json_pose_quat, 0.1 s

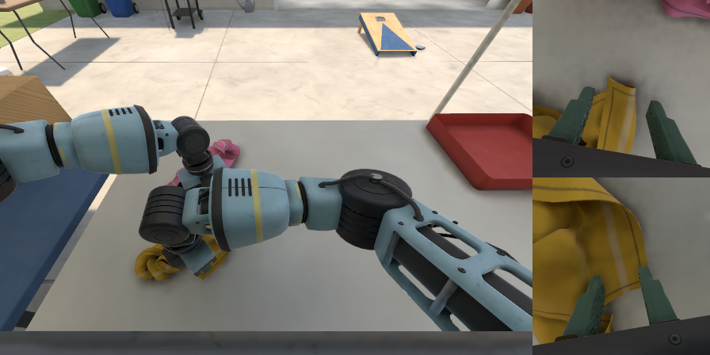R 358 151 30, 1 0 -100, -72 -69 0, 36. L 526 150 30, -11 -8 -99, 54 -84 1, 55. Base. Head 0 50. Camera 190 0 528, 64 0 -77, 0 -100 0
{"right": {"position": [0.358, 0.151, 0.030], "rotation": [0.000, -0.919, 0.393, -0.003], "gripper": 0.036}, "left": {"position": [0.526, 0.150, 0.030], "rotation": [0.022, 0.958, 0.278, -0.065], "gripper": 0.055}, "base": [0.000, 0.000, 0.000], "head": [0.001, 0.873]}

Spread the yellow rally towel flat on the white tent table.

{"right": {"position": [0.358, 0.151, 0.025]}, "left": {"position": [0.526, 0.150, 0.021], "rotation": [0.022, 0.958, 0.279, -0.065]}}
